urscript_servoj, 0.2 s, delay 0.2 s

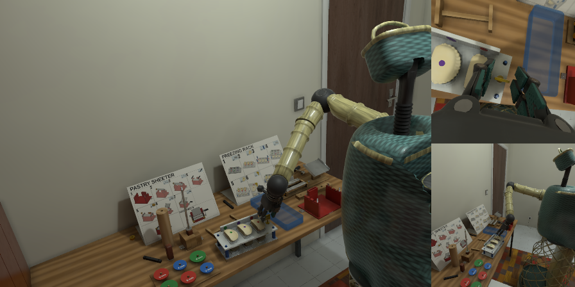R joints 102 5 60 120 61 75 128, 560 146 126, 46 -5 -89, -9 -100 1, 44. Torso joints 741. Base. Camera -507 886 1046, 83 -41 -39, -48 -87 -11
servoj([1.7769, 0.0840, 1.0441, 2.0989, 1.0641, 1.3057, 2.2364])
rq_move(155)
set_torso([0.741])
set_base([0.000, 0.000, 0.0000])

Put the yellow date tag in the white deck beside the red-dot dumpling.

servoj([1.8679, 0.1195, 1.1225, 2.1636, 1.1706, 1.3379, 2.2103])
rq_move(77)
